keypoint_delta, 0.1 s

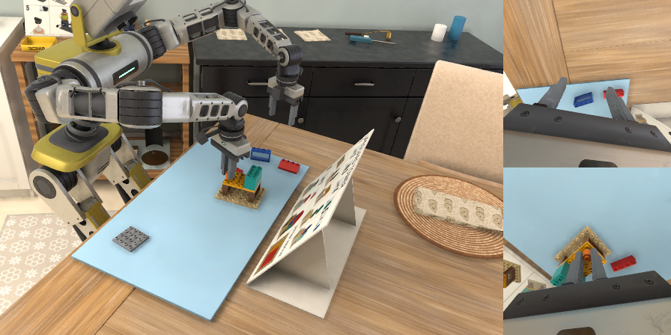R -5 745 1017, 0 100 0, -67 0 74, 15. L 156 704 1289, 0 100 0, 72 0 -69, 73. Base. Camera 835, 5 58 81, 100 -8 0

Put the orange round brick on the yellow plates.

R500505500490499511509499490 B500500500
